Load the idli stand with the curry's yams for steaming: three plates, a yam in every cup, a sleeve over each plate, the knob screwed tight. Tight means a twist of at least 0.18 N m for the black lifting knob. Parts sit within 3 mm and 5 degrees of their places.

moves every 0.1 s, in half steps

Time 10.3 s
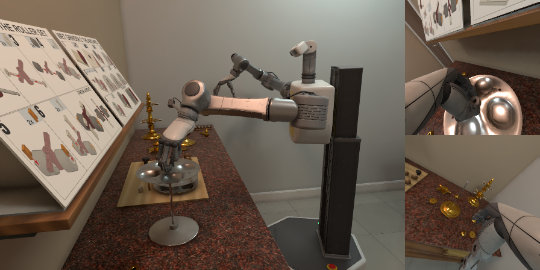C516 R535568711500600500403500523104t509490633i525612635m507613635r489613631e620552758 L471580454484598508544500590018t516467634i525432636m507433635r489453560e579545458

Lt500479493
Lt500479493
Lt500479493
L505496502t500479493i499511496
Lt500479493
Lt500479493
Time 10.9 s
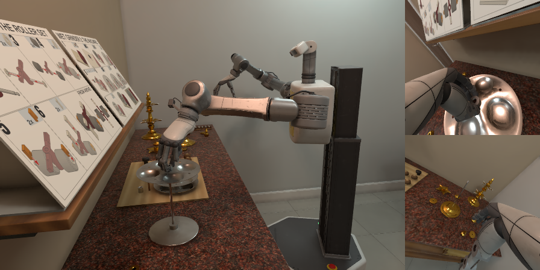C516 R535568711500600500403500523104t509490633i525612635m507613635r489613631e620552758 L471580455484598508544500590018t516467634i526433635m507433635r489453560e579544458

Lt500479493
Lt500479493i498511497
Lt500479493
L502492499t500479493
L499488496t500479493
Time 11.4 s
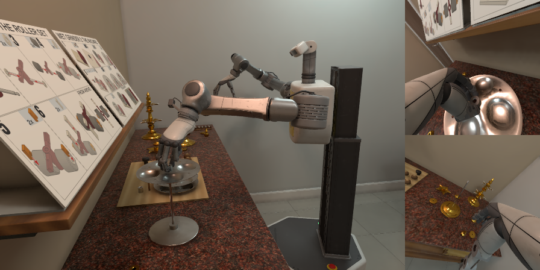C516 R535568711500600500403500523104t509490633i525612635m507613635r489613631e620552758 L471579455484598508544500590018t516467634i527432636m507433635r489453560e579544458

L495490493t500479493
L495500491498498501500t500479493
L497506493t500479493
L499502496t500479493
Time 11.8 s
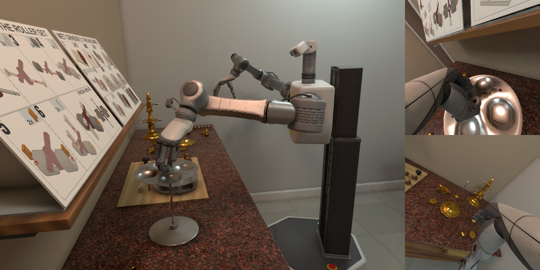C516 R535568711500600500403500523104t509490633i525612635m507613635r489613631e620552758 L469580453484598507543500590018t516467634i527432636m507433635r489453560e577547458

Lt500479493
Lt500479493
Lt500479493
L504494499t500479493
L503490497t500479493
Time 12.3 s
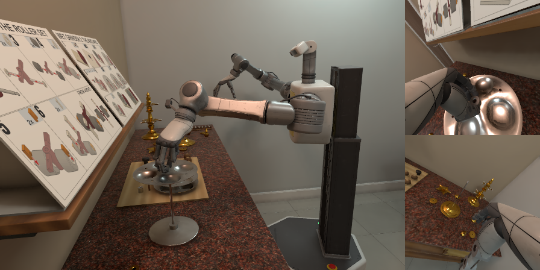C516 R535568711500600500403500523104t509490633i525612635m507613635r489613631e620552758 L469580452484598507543501590018t516467634i527432636m507433635r489453560e576547458

L500490494500502500500t500479493
L500498494t500479493
L500504494t500479493
L501502497t500479493
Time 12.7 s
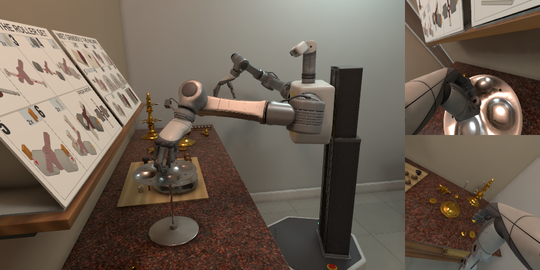C516 R535568711500600500403500523104t509490633i525612635m507613635r489613631e620552758 L468580451484599507544500590018t516467634i527432636m507433635r489453560e576548458

Lt500479493
Lt500479493
Lt500480493
L504500500t500480493
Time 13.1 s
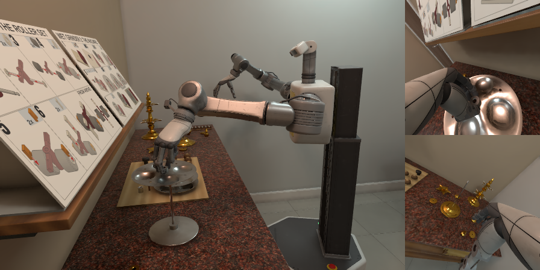C516 R535568711500600500403500523104t509490633i525612635m507613635r489613631e620552758 L468580451484598507544500590018t516467634i527432636m507433635r489453560e576548458

L505508502t500480493
L503516503501500502500t500480493
L503520503t500480493
L504526500t500480493
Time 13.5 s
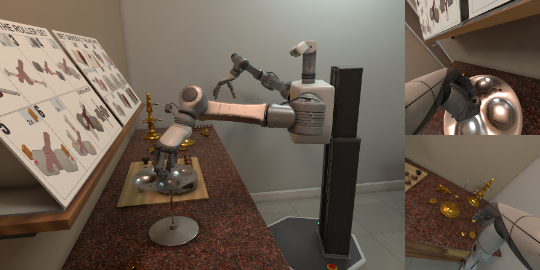C516 R535568711500600500403500523104t509490633i525612635m507613635r489613631e620552758 L468584451484598508544500590018t516466634i527432636m507433635r489453560e577549458

L504530500503502503500t500480494
L504546500505504507500t500480494i497512496e517502494
L506566500506506511500t500481494e524506491
L506600498506506511500t502481494m499510496e524526489
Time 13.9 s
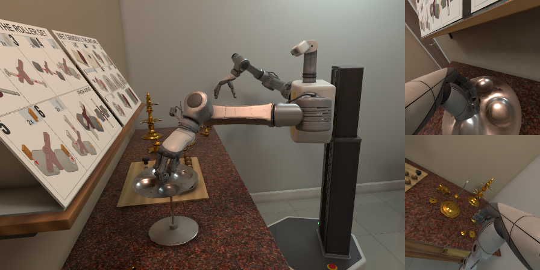C516 R537568712500600500403500522104t509490633i525612635m507613635r489613631e620552758 L469587452477597510547502588017t517461631i527427637m507429636r489453560e580547457

L502634495507506508500t501483495e523550487
L499662492t500489498e515570488
R488500490 L488514490500500500500t498497503
L492508495500500500500t498497502
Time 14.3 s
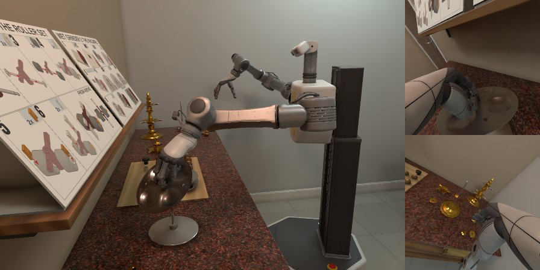C516 R536568711500600500403500523104t509490633i525612635m507613635r489613631e619552758 L468590451474596513548501588001t519451629i525434635m506433635r489453560e583547456

Lt499495500i497519495
Lt499499500m500503499
Lt498504502i500503500m500498502r500501501
Lt498509503i500501500m500496502r500501503
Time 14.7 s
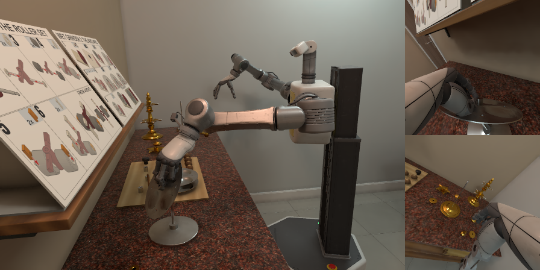C516 R536568711500600500403500523104t509490633i525612635m507613635r489613631e620552758 L467591451474596513548501588000t519452630i525438635m506440633r489454561e583547456

Lt498507503i500502500m500497502r500502504
Lt498504502i500503500m500499501r500501504
L505500502499500503500
L505500502497500503500t499503501m500502500
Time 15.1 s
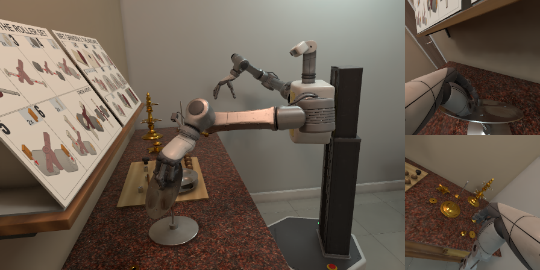C516 R535568711500600500403500523104t509490633i525612635m507613635r489613631e620552758 L467591451473596512548502588000t518454632i525439635m506438634r489455565e583547456

L507500502496500506500t499502501i500503499r500501501
L507500502495500508500t499502501m500502500
L507500502493500511500i499503499
L506500504493500511500t499501501
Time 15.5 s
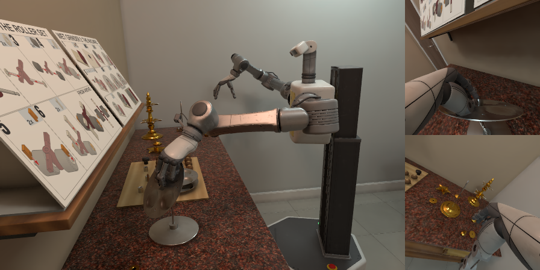C516 R535568711500600500403500523104t509490633i525612635m507613635r489613631e620552758 L467590451468594509548508587000t518453632i525439635m506440634r489456566e585548456

L506500504493500511500t499501500i499503499e515512494
L506498504492500514500t499501500i500504499m500501500
L505498502491500516500t499501500
L507498502489500517500t499501500
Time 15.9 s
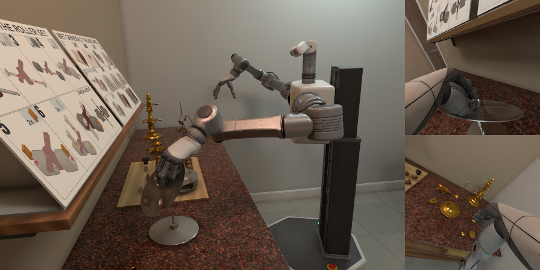C516 R535568711500600500403500523104t509490633i525612635m507613635r489613631e620552758 L467590451460592505547516587000t518453632i526440635m506441634r489456566e588552454

L508498503489500517500t499501500
L508498503490500519500t499500500
L506498504490500519500t499501500
L506498504488500519500t499501500
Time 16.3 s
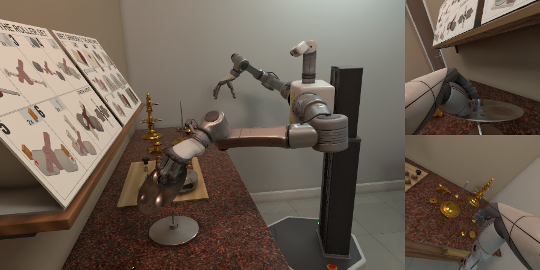C516 R535568711500600500403500523104t509490633i525612635m507613635r489613631e620552758 L468589451448585497544529585000t518454632i526440635m506441634r489456566e592560453

L506498504488500519500t499501500
L508498503489500521500e516538498
L508498503489500521500
L506498504487502522500
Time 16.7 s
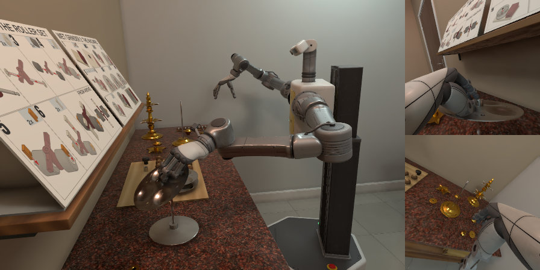C516 R535568711500600500403500523104t509490633i525612635m507613635r489613631e621551758 L468588451437577491539541582000t518454632i526441635m506441634r489456566e595567452

L506500504486502520500
L506500504488500519500
L505500502490500519500
L505500502490500519500
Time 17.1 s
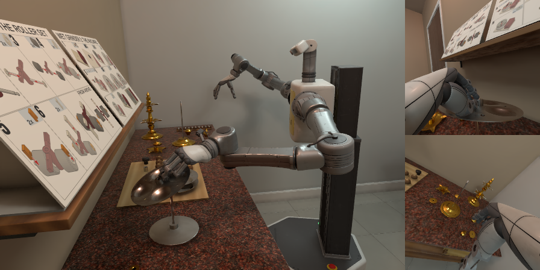C516 R535568711500600500403500523104t509490633i525612635m507613635r489613631e621552758 L468588451427567486533552579000t518454632i526441635m506441634r489456566e598576453

L505500502488500519500e508544505
L505500502490500519500
L504500500491500516500
L503500501491500516500
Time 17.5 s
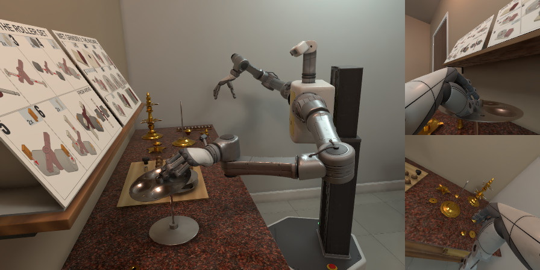C516 R535568711500600500403500523104t509490633i525612635m507613635r489613631e620552758 L469587451420557481526561575000t518454632i526441635m506441634r489456566e599584454

L503500501491500516500
L503500501492500514500
L503500501493500511500
L503500501493500511500
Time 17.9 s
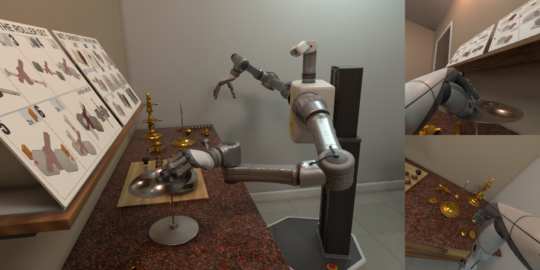C516 R535568711500600500403500523104t509490633i525612635m507613635r489613631e620552758 L469587452416549479521566572000t518454632i526442635m506441634r489456566e600591456

L503500501495500508500
L503500501496500506500e501512504
L502500499498500505500e499506503
hold
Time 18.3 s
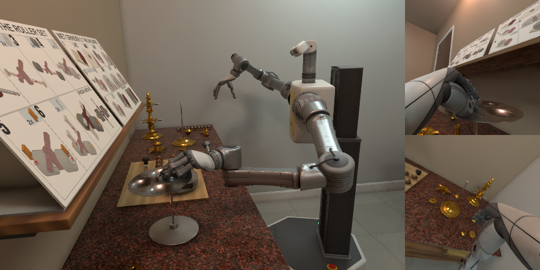C516 R535568711500600500403500523104t509490633i525612635m507613635r489613631e620552758 L469587452414545478518569570000t518454632i526442635m506442634r489456566e601593456

L500500500499500503500
Lt499500500
Lt499500500
Lt499500500
Lt499500500
Lt499500500
Rr499483501 Lt499500500
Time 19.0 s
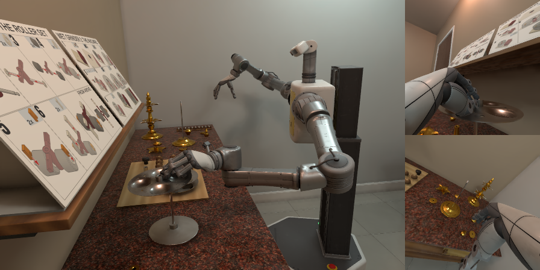C516 R536568711500600500403500523104t509490633i525612635m507613635r489613631e620552758 L469587452413545478518569570000t518454632i526442635m506442634r489456566e601594457

Rr499454491 Lt499500500
Ri501500500r500434460 Lt499500500
Rr501451443 Lt499500500
Rr502480453 Lt499500500
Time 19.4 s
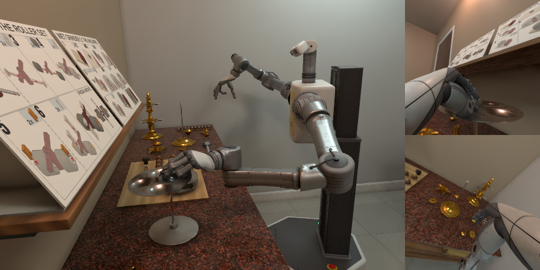C516 R536568711500600500403500523104t509490633i526612635m507613635r488545594e620552758 L469587452413545478518569570000t518454632i526442635m506442634r489456566e601594457

Rr501498478 Lt499500500
Rr500500493 Lt499500500
Rr500500498 L502500499t499500500
R502500499 Lt499500500
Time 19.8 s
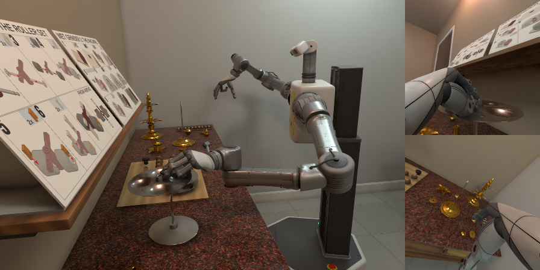C516 R535568711500600500403500523104t509490633i526612635m507613635r489543571e620552758 L469587452413545478518569570000t518454632i526442635m506442634r489456566e601594457

R504500494496502500500 Lt499500500
R508500486489504498500 Lt499500500
R509502479481508496500e504494500 Lt499500500
R513502472474512495500e509490501 Lt499500500
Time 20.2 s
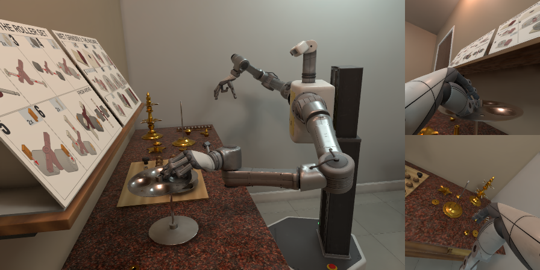C516 R536569709502600493403503525104t509490633i526612635m507613635r489543571e620552758 L469587452413545478518569570000t518454632i526442635m506441634r489456566e601594457

R517502466465516492500e511492500 Lt499500500
R520500458458520490500e511498500 Lt499500500
R523496453452524486500e513496501 Lt499500500
R525490448446528482500e515492501 Lt499500500
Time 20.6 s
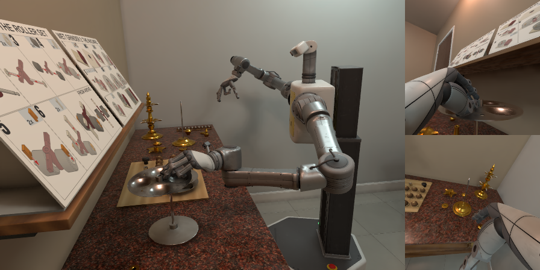C516 R540569699505594465408518535104t509490633i526612635m507613635r489543571e623550758 L469587452413545478518569570000t518454632i526441635m506441634r489456566e601594457

R524482446440534478500e517488500 Lt499500500
R524476446436542471500e520488501 Lt499500500
R523466447431548464500e522484500 Lt499500500
R519458450426552457500e523484500 Lt499500500
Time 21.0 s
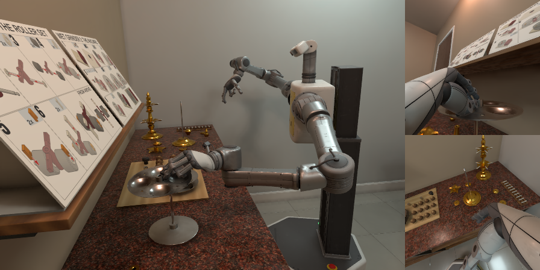C516 R545563686506568427427553544104t509490633i526612635m507613635r489543571e628547758 L469587452413545478518569570000t518454632i526441635m506441634r489456566e601594457

R513448456421558451500e525484499
R504440466419564443500e527484498 Lt499500500
R496434478417568433500e527484498
R486430492413570424500e529482498
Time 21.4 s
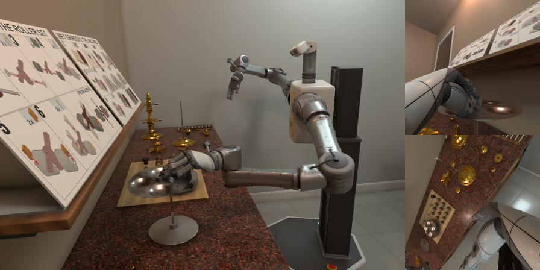C516 R545550677484521404473593524104t509490633i526612635m507613635r489543571e633544758 L469587452413545478518569570000t518454632i526441635m506441634r489456566e601594457

R478430509411572416500e528480496 Lt499500500
R469436525410572410500e530478495
R462440542407572402500
R457448557403570396500
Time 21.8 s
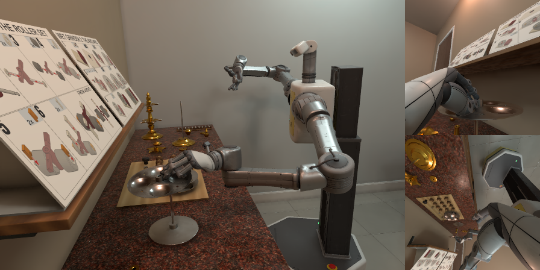C516 R537535682437489423532586461104t509490633i526612635m506613635r489543571e640539757 L469587452413545478518569570000t518454632i526441635m506441634r489456566e601594457

R451454568398568393500
R438458573393568399500e523480493
R423464563400568422500e515482494
R421476545421564451500e501490497
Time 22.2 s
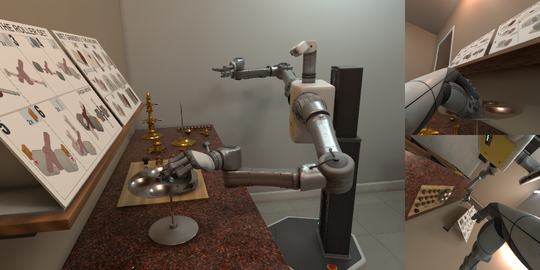C516 R523527698406504466534508406104t509490633i526612635m506613635r489543571e644535756 L469587452413545478518569570000t518454632i526441635m506441634r489456566e601594457

R425494535446560469500e492500501
R435506542459560471500e490500502 Lt499499500
R445516564461562464500e494496500 Lt499499500
R460526586458564456500e501490497 Lt499499500
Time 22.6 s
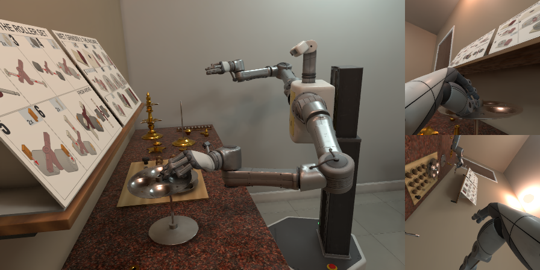C516 R508529709403523503490471405104t509490633i526612635m506613635r489543571e642534756 L469587452413545478518569570000t518454633i526442635m506441634r489456566e601594457

R479538598456564451500e505488496 Lt499499500i499503500m500501500
R501556594458560445500e509490496 Lt499499500
R520564582459556443500 Lt499499500
R537574563463550441500 Li499503499m500501500
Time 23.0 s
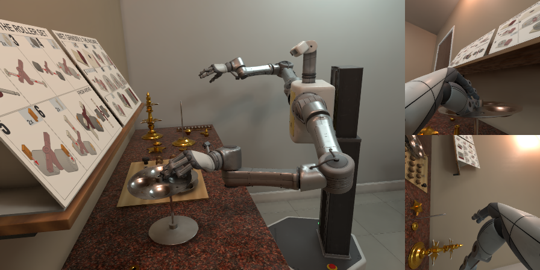C516 R508542728426561527441458431104t509490633i526612635m506613635r489543571e644532755 L469587452413545478518569570000t518454633i525442635m506442634r489456566e601594457

R551576545465544441500 Lt500498500
R563574532467538442500 Lt500498499i500504499m500501500
R570564521469534446500 Lt500498499m500501500
R570550514471530451500 Lt500498499m500502500
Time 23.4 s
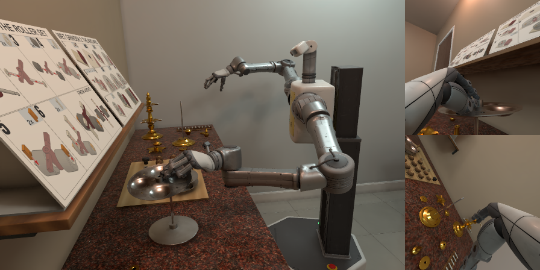C516 R521558735464590523412474461104t509490633i526612635m506613635r489543571e647529754 L469587452413545478518569570000t518453633i526443635m506443634r489456566e601594457

R564534510474526459500 Lt500498500
R557522508474522465500 Lt500498500
R549512505477518472500 Lt500498499
R540504504481516477500 Lt500497499i499504499
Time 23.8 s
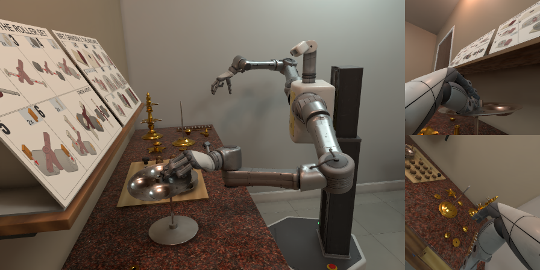C516 R534564736490599509402492479104t509490633i526612635m506613635r489543571e649528753 L469587452413545478518569570000t518453633i526443635m506444634r489456566e601594457

R531500503485512482500 Lt500497499
R522500502489510487500 Lt500497499
R513500501493506494500 Lt500498499m500502499
R508500499497502497500 Lt500498499
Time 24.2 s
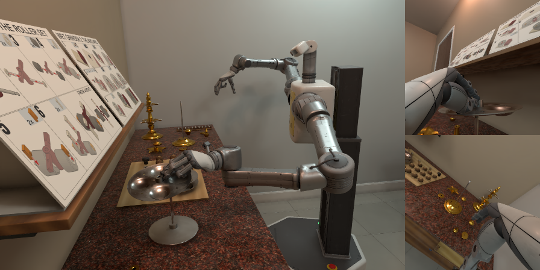C516 R539565736500600501401500487104t509490633i526612635m506613635r489543571e650527752 L469587452413545478518569570000t518452633i526444635m506444634r489456566e601594457

Lt500498499
R502498499 Lt500498500
Lt500498500
hold
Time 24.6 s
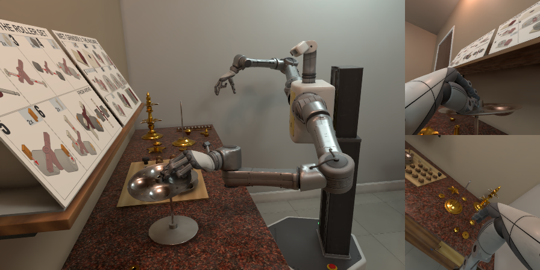C516 R539565736500600500401500487104t509490633i526612635m506613635r489543571e650527752 L469587452413545478518569570000t518452633i526444635m506444634r489456566e601594457

Lt500498499i499504499
Lt500497499
R504498500 Lt500497499
Lt500497499
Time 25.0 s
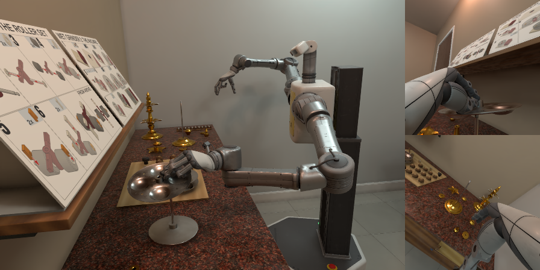C516 R539565736500600500401500487104t509490633i526612635m506613635r489543571e650527752 L469587452413545478518569570000t518453633i526443636m506445634r489456566e601594457

hold
hold
L501498502498500501500
L501498502496498501500
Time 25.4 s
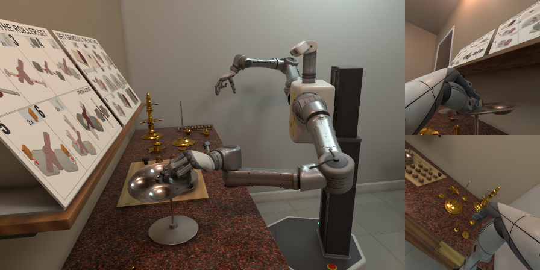C516 R539564736500600500401500487104t509490633i526612635m506613635r489543571e651527752 L469587452413545478518569570000t518453633i526443636m506445634r489456566e601594457

L501498502494496502500
L501498502493496503500
L501498504488496502500
L501498504486494503500
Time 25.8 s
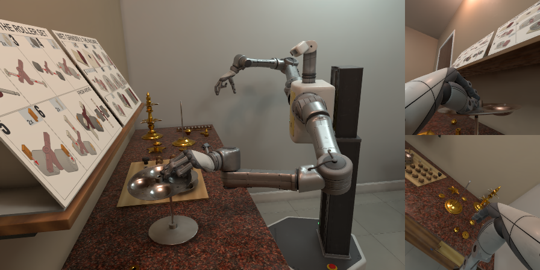C516 R539564736500600500401500487104t509490633i526612635m506613635r489543571e651527752 L469587452414542473515573566000t518453633i526443636m506445634r489456566e600595457

L502498506486494503500t500496499
L500498506486494503500e489506504
L500498506486494503500
L500498504486494503500t500496498m500502499
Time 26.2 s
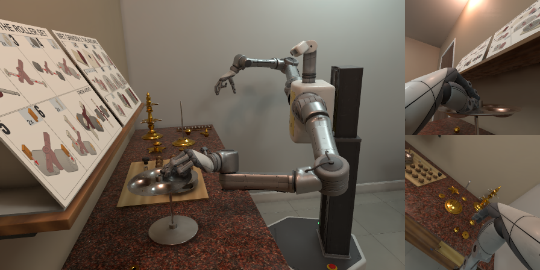C516 R539564736500600500401500487104t509490633i526612635m506613635r489543571e651527752 L469586453414538465511580560000t518453634i526443636m506445634r489456566e598596458

L501500504487496501500t500495498i498506498
L501500502490496502500t500494498m500503499
L501500502492496501500t500496499m500502500
Lt500496499i499505498
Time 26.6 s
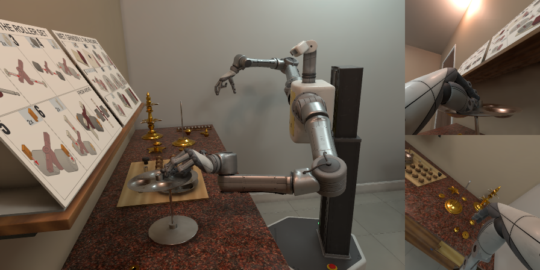C516 R540564736500600500401500487104t509490633i526612635m506613635r489543571e651527752 L469586453415534460509584554000t518453634i526444636m506445634r489456566e596597459

hold
Lt500495498i499506498
Lt500495498m500502499
Lt500496498
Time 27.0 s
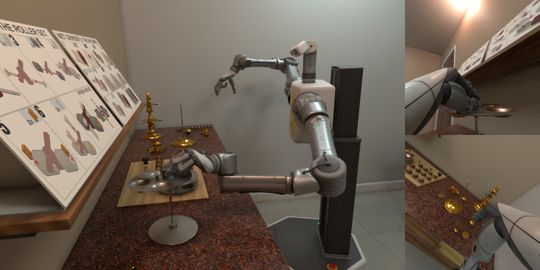C516 R539564736500600500401500487104t509490633i526612635m506613635r489543571e651527752 L469586453415534459509584553000t518453634i527444636m506445634r489456566e596597459

L500498500t500496498
L498500505t500495498i498505498 B499501501
L494500513t500495498 B499502503
L491500521500502500500e484502504 B499504505
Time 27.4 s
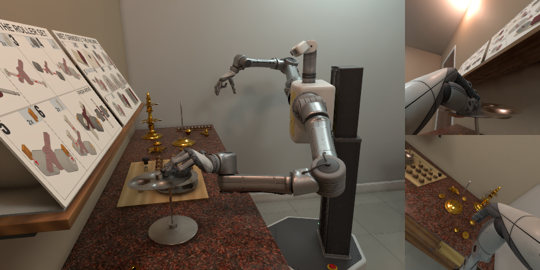C516 R539565736500600500401500487104t509490633i526612635m506613635r489543571e650527752 L469586454416534459508584553000t518453633i526444636m506446634r489456566e596598459

L487500528500504500500e481502505 B499506507
L482500537e475508507 B498508508
L480500544501504502500e470514511 B497510510
L477500552499506503500t500495499 B497512512
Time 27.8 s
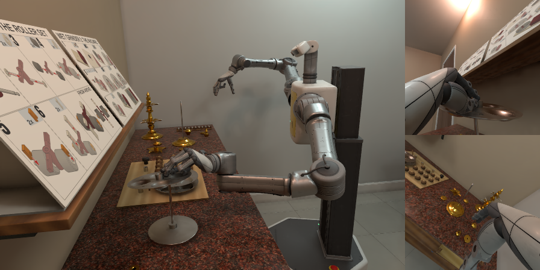C516 R536565730500600500401500484104t509490633i526612635m506613635r489543571e647527749 L469586454416534459508584553000t518453633i526444636m506446634r489456566e594599456

L474500557498506501500t500495499 B497513514
L472500562500506500500 B497514515
L470500567500508500500t500495498e455518521 B496515516
R502498499 L467500570500508500500t500495498e453516522 B496515516
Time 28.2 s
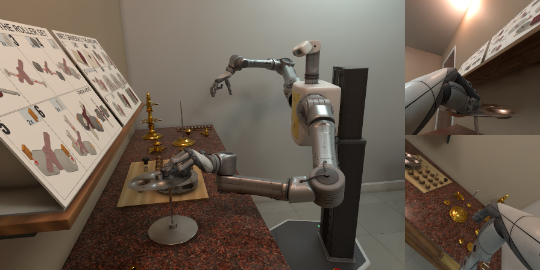C516 R532565721500600500402500481104t509490633i526612635m506613635r489543571e641527743 L469586454415534459508584553000t518453634i526444636m506446634r489456566e593604452

L466500573500508500500t500495498e450520527 B495516517
L464500576500508500500t500495498e447524531 B495516518
L465500577501508502500t500495498e448524532 B495517518
L466500575501508502500t500495498e448524532 B496517518
